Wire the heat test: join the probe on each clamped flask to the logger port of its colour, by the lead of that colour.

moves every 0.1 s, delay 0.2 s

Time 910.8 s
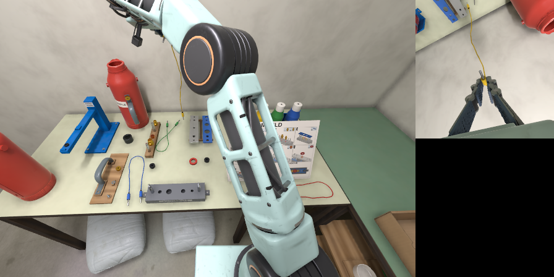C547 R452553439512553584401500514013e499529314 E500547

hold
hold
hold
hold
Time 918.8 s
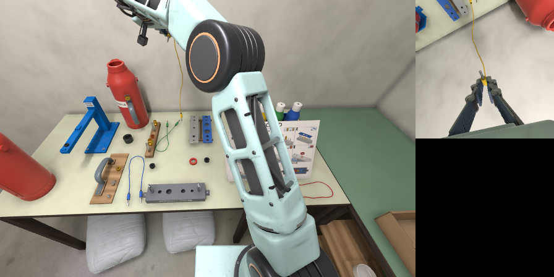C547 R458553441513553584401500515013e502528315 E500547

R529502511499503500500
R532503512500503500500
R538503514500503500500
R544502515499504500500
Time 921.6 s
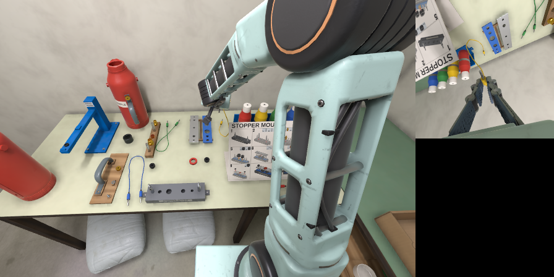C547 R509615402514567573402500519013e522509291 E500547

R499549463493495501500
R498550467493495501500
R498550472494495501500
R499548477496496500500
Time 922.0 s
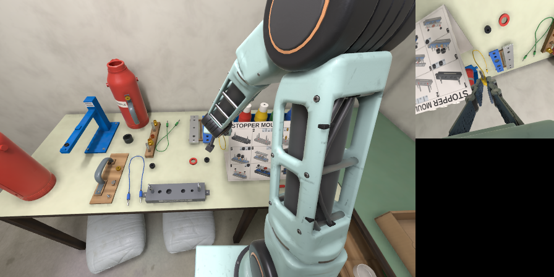C547 R508637385508574566401500512013e523510294 E500547

R500548481497497500500
R500548483497497501500
R501547483497497501500
R502546483497498500500e519538540
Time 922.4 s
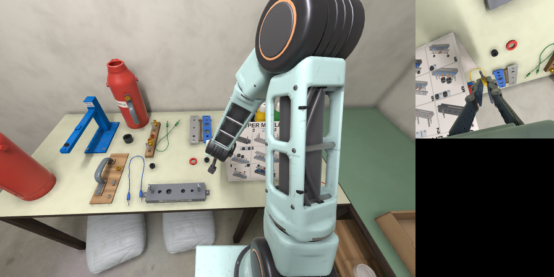C547 R508658375504578562400501506013e525519309 E500547

R502544487497498500500e526544539
R502543492e524547535
R501537497e515542527
R501530499e513535520
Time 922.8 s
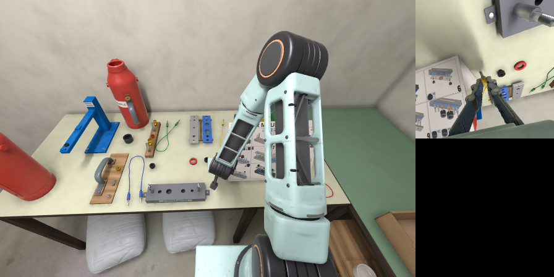C547 R508678368502581559400501503013e533536327 E500547

R501519501e513524512
R501510501e511514506
R500504500e506506503
R500501501
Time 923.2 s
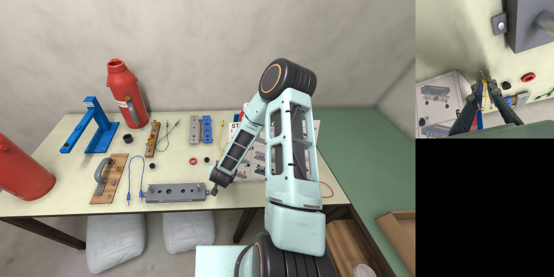C547 R508689368502581559400500503013e539551337 E500547

hold
hold
hold
R500500499500500500517
hold
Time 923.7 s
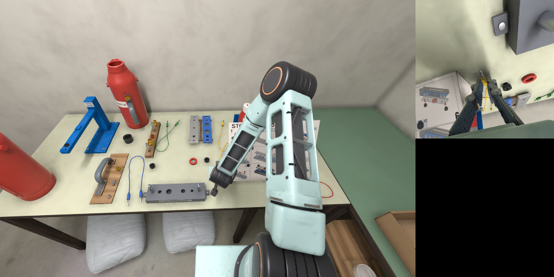C547 R508690369502581559400500503013e541553337 E500547

R500500500
hold
R500499500
R500494500
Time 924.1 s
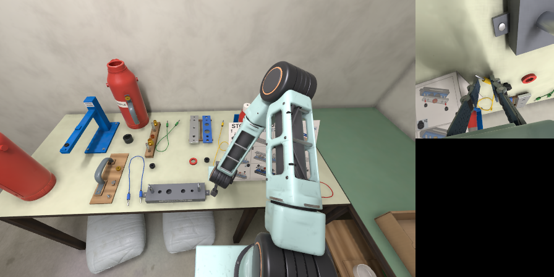C547 R508690369502581559400500503030e541553337 E500547

R500487500
R499478503
R497471506501500499500
R492471517503501497500
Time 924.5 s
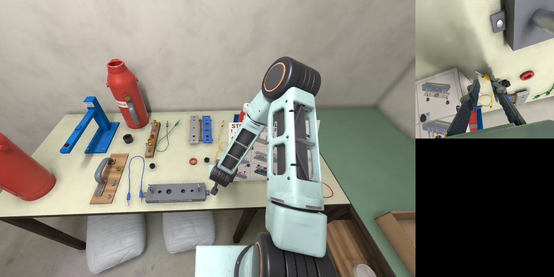C547 R509686369502581559400500503030e541550336 E500547

R488476530505502495500
R485484545506504493500
R485490554508506492500
R490494560508508494500
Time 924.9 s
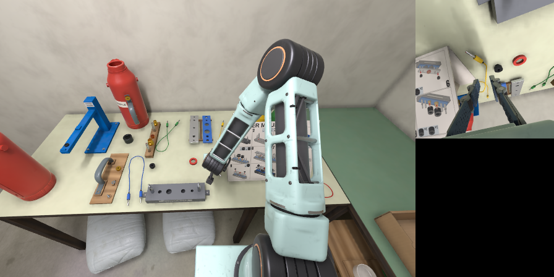C547 R505675379507577563400505505030e535540331 E500547

R497495563508511496500
R505495564509513499500
R509496562509513501500
R514496562509514502500
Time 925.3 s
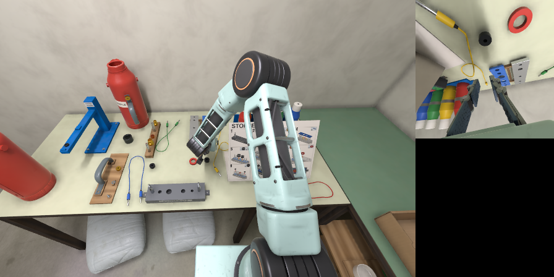C547 R501672405523568569403512520030e523546334 E500547

R516498560509514503500
R516504553508512503500
R516511544507509502500
R514518532505506502500
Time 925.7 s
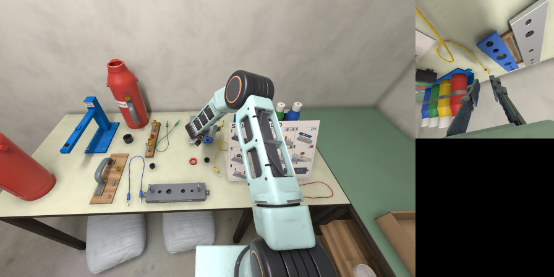C547 R506670429534562571408506539030e520559340 E500547

R510522520
R507519511
R505514506
R502507502501500500500
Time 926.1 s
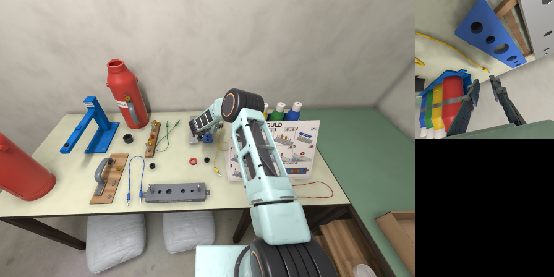C547 R511678444540558571412500548030e519573344 E500547

hold
R500500500
hold
R501500501
R502503505
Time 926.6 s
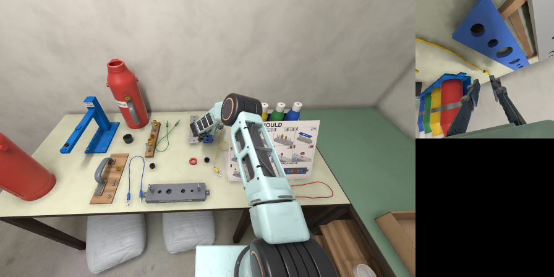C547 R512681445540557572412500548030e519577345 E500547

R503507510
R506511516500501500500
R507514521
R508515521500501500500
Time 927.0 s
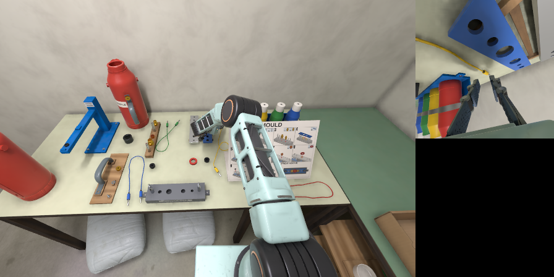C547 R513682447540557572412500548030e519580345 E500547

R508514517
R506512512
R503510507
R501508504
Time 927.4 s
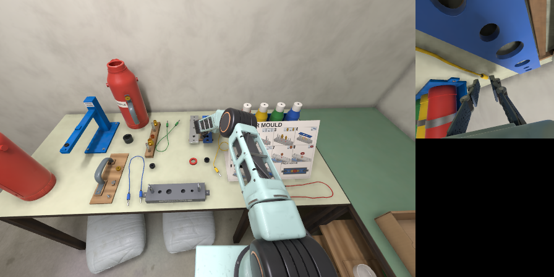C547 R516687455541558571413500550030e518592346 E500547

R500505502
R500503500
hold
hold
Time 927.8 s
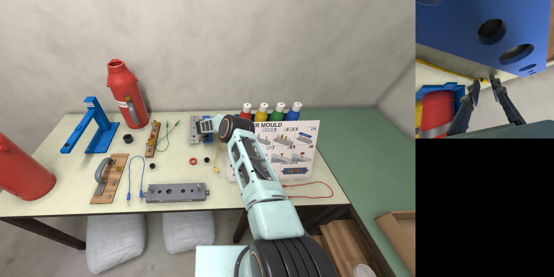C547 R517691458541557571413500550030e518597346 E500547

R500503500500500500490
R500503500500500500490
R500503500499500500490
R501503499499500500479
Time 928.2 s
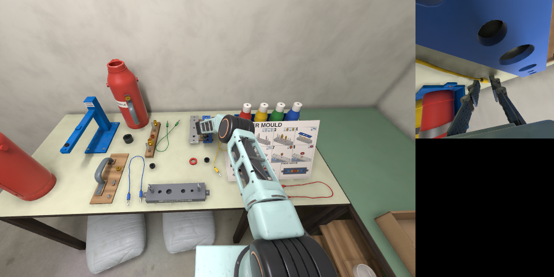C547 R517691458541557571413500550025e517597346 E500547

hold
R501503499
hold
hold
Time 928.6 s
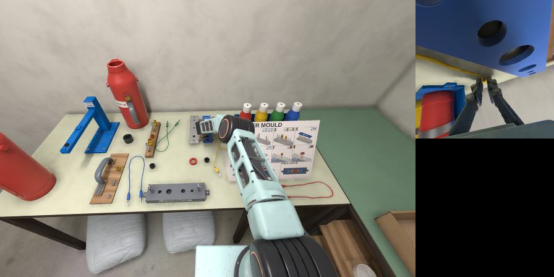C547 R517691458541557571413500550013e518597346 E500547

R501500499
R501495499
R500484499499499499500
R499471499497497496500
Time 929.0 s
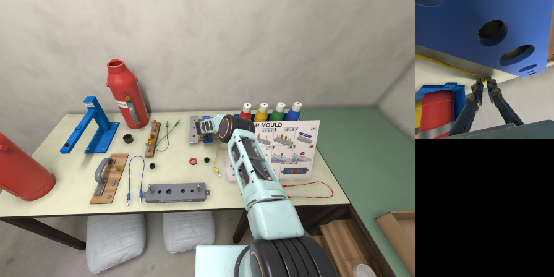C547 R517691458541557571413500550013e518597346 E500547

R499460497493493491500
R498451495489488485500
R497446493485483479500
R495443492481478474500
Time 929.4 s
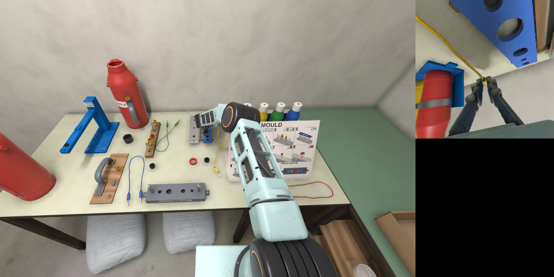C547 R517677457541558571410512542013e519585346 E500547

R495442491479475471500
R495442491479474471500
R495442490479474472500
R494442488479474471500
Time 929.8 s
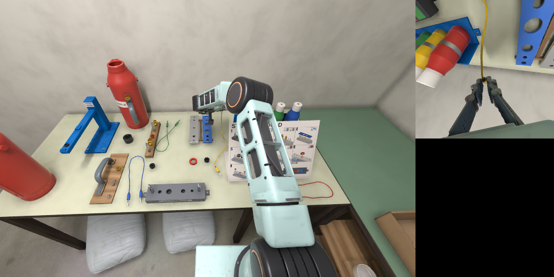C547 R515655454540561568413549508013e521564342 E500547

R494443485479473471500
R492444483479473472500
R492444481479472473500
R492445479478472473500
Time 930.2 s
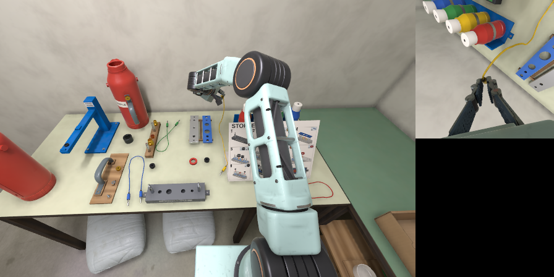C547 R513630448541563566448575459013e523547334 E500547

R492446478479472473500
R492446479479472474500
R492447478479472474500
R492448478480472475500
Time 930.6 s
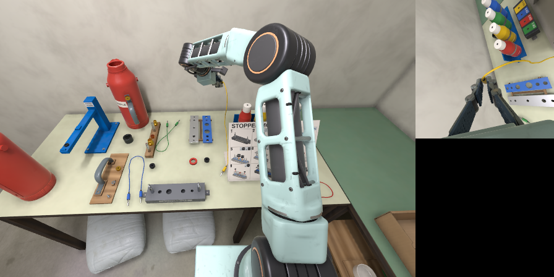C547 R509603438540567562512564424013e526533325 E500547

R492451477481472477500
R494458475482474479500
R494466478485478482500
R494473484488483485500
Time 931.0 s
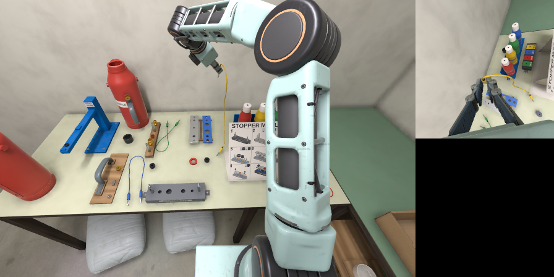C547 R505581428539570559562527426013e528524316 E500547

R494477493491488489500
R493480503495492494500
R494486509497496497500
R495490510
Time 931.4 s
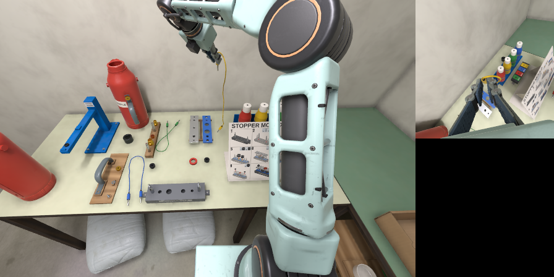C547 R502569422540572557581502441013e527521312 E500547

R497495508
hold
hold
hold
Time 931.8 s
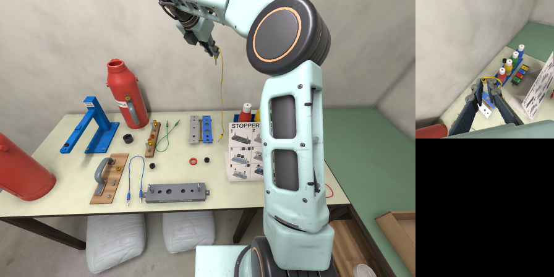C547 R501566426540572556582500443013e524524316 E500547

hold
hold
hold
hold
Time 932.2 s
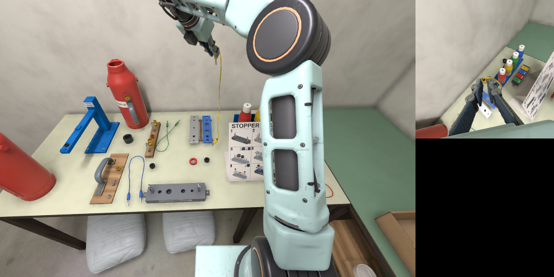C547 R501566426540572557582500443013e524524316 E500547

hold
hold
hold
hold
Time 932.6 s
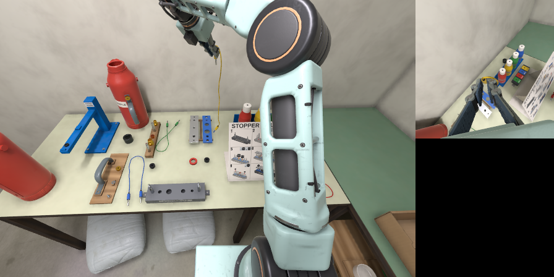C547 R501566426540572557582500443013e524524316 E500547

hold
hold
hold
hold
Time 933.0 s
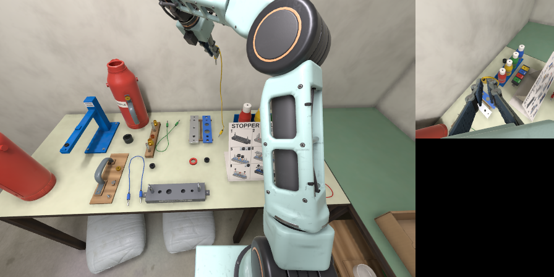C547 R501566426540572557582500443013e524524316 E500547

hold
hold
hold
hold
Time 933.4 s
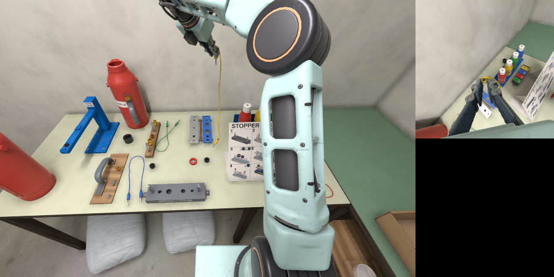C547 R501566426540572557582500443013e524524316 E500547

hold
hold
hold
hold
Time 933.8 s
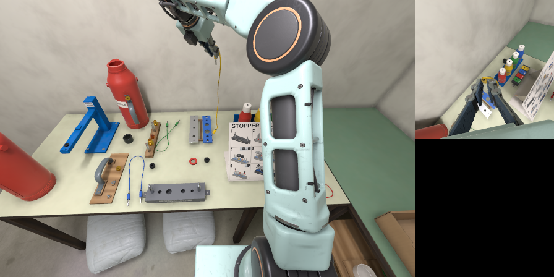C547 R501566426540572557582500443013e524524316 E500547

hold
hold
hold
hold
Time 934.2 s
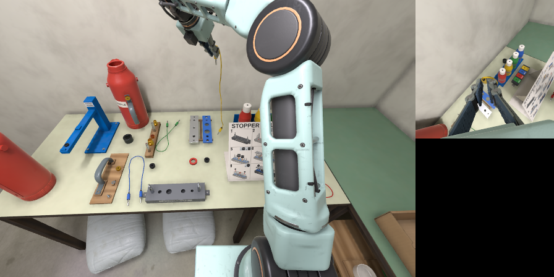C547 R501566426540572557582500443013e524524316 E500547

hold
hold
hold
hold
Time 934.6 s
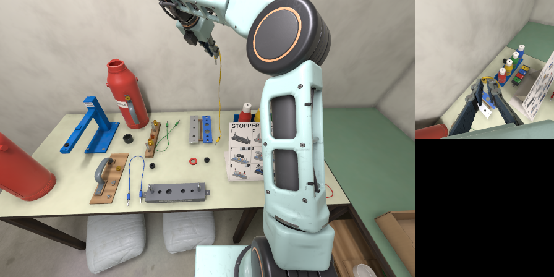C547 R501566426540572557582500443013e524524316 E500547

hold
hold
hold
hold
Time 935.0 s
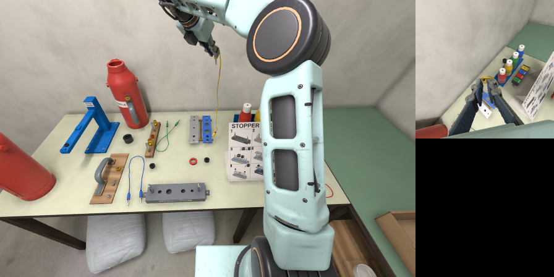C547 R501566426540572557582500443013e524524316 E500547

hold
hold
hold
hold
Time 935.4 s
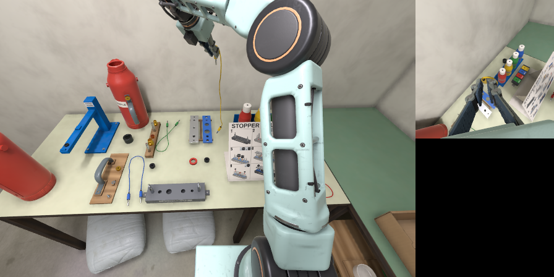C547 R501566426540572557582500443013e524524316 E500547

hold
hold
hold
hold
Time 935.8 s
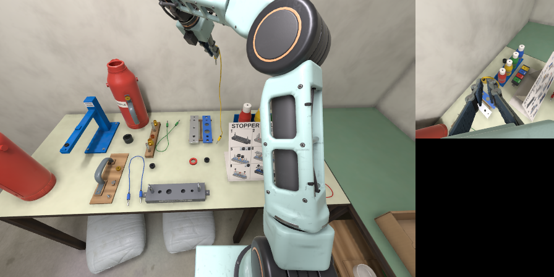C547 R501566426540572557582500443013e524524316 E500547

hold
hold
hold
hold
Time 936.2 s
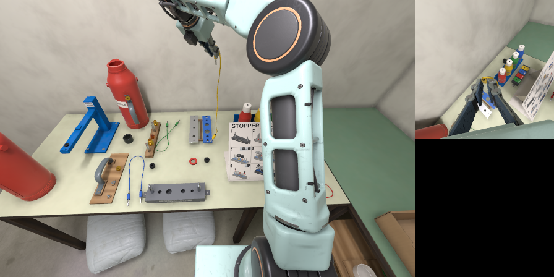C547 R501566426540572557582500443013e524524316 E500547

hold
hold
hold
hold
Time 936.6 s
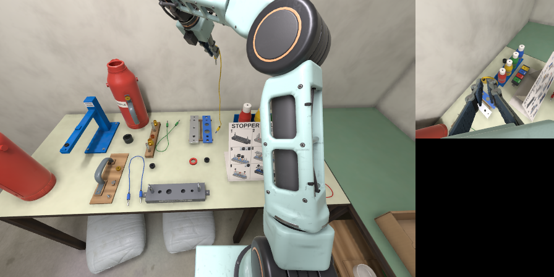C547 R501566426540572557582500443013e524524316 E500547

hold
hold
hold
hold
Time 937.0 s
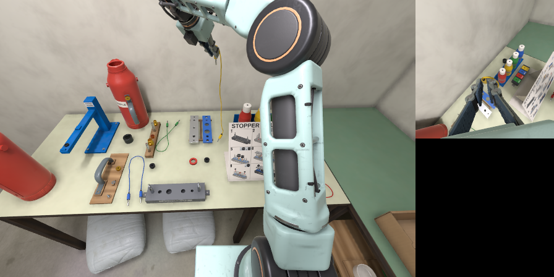C547 R501566426540572557582500443013e524524316 E500547

hold
hold
hold
hold
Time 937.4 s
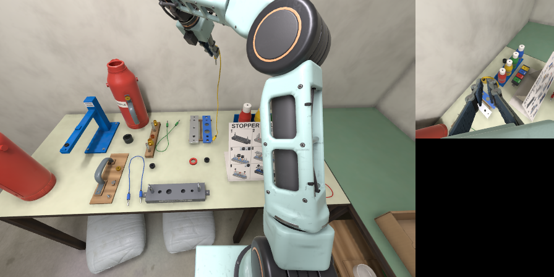C547 R501566426540572557582500443013e524524316 E500547

hold
hold
hold
hold
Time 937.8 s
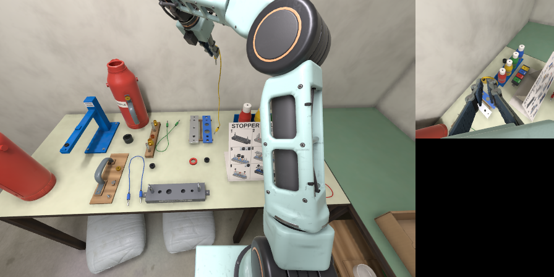C547 R501566426540572557582500443013e524524316 E500547

hold
hold
hold
hold
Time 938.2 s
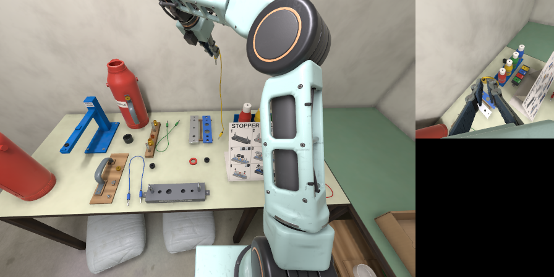C547 R501566426540572557582500443013e524524316 E500547

hold
hold
hold
hold
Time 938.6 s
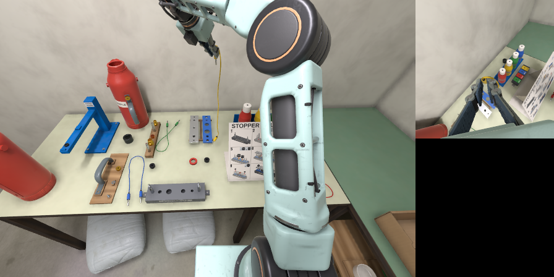C547 R501566426540572557582500443013e524524316 E500547

hold
hold
hold
hold
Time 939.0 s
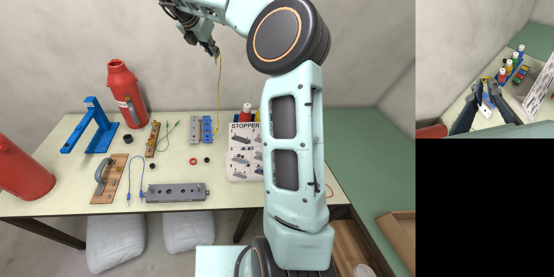C547 R501566426540572557582500443013e524524316 E500547

hold
hold
hold
hold
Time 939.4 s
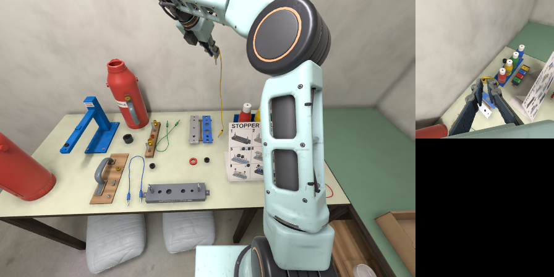C547 R501566426540572557582500443013e524524316 E500547

hold
hold
hold
hold
